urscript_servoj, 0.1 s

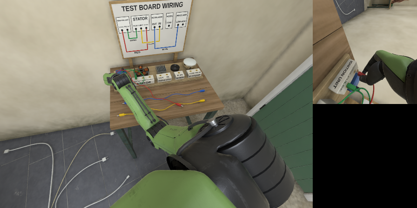R joints 28 2 85 -51 -75, 709 -218 83, 62 -61 -50, 64 76 -12, 1, tips 17 35 124, 16 57 126, 7 45 63, -11 43 55. Torso joints 637. Base. Camera 107 -46 613, 46 -37 -81, -63 -78 0
servoj([0.4855, 0.0338, 1.4799, -0.8859, -1.3009])
rq_move(251)
set_thumb([0.017, 0.035, 0.124])
set_index([0.016, 0.057, 0.126])
set_middle([0.007, 0.045, 0.063])
set_ring([-0.011, 0.043, 0.055])
set_torso([0.637])
set_base([0.000, 0.000, 0.0000])

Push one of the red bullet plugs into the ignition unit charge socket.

servoj([0.4811, 0.0343, 1.4686, -0.8701, -1.2997])
rq_move(254)
set_thumb([0.018, 0.044, 0.122])
set_index([0.018, 0.046, 0.123])
set_base([0.000, 0.000, -0.0001])
